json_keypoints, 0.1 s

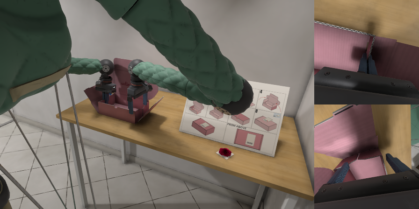R 595 -68 78, 3 0 -100, -99 12 -3, 109. L 610 160 39, -15 0 -99, 1 100 0, 2. Base. Camera -229 -554 562, 82 38 -44, 43 -90 3
{"right": {"points": [591.4, -68.5, 197.8, 659.0, -75.9, 79.7, 530.7, -60.6, 75.9]}, "left": {"points": [628.2, 159.7, 157.8, 610.4, 170.7, 39.1, 610.2, 148.5, 39.1]}, "base": [0.0, 0.0, 0.000]}

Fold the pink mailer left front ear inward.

{"right": {"points": [580.2, -69.8, 181.5, 654.4, -77.2, 69.1, 532.9, -62.8, 55.3]}, "left": {"points": [625.8, 160.0, 148.9, 608.9, 170.0, 30.1, 608.7, 149.9, 30.1]}, "base": [0.2, -0.1, 0.000]}
